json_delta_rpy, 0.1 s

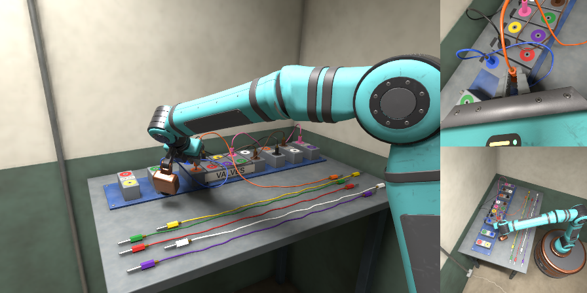R 835 136 92, 42 -55 -72, -80 -60 -1, 14. Base. Camera 8 513 452, 82 -47 -32, -50 -87 0

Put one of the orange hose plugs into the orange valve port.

{"arm": {"position": {"x": -0.6, "y": 0.0, "z": -5.4}, "grip": 0.00}}
